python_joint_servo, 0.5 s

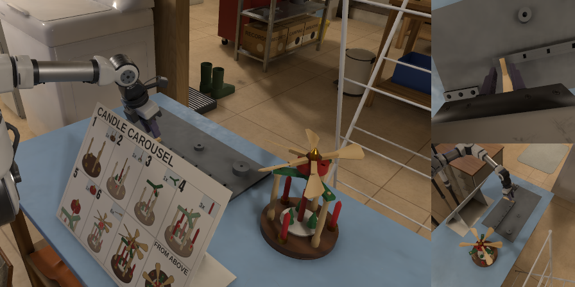R joints -83 92 99 97 94 60 -16, 749 311 88, 35 1 -94, 2 -100 0, 28. Torso joints 676. Base. Camera 199 -473 685, 60 57 -56, 71 -70 5
arm.servo_j([-1.457, 1.613, 1.734, 1.685, 1.645, 1.053, -0.276])
arm.gripper.move(0.028)
torso.move(0.676)
base.move(0.000, 0.000, 0.000)

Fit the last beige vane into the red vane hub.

arm.servo_j([-1.449, 1.586, 1.765, 1.673, 1.674, 1.028, -0.279])
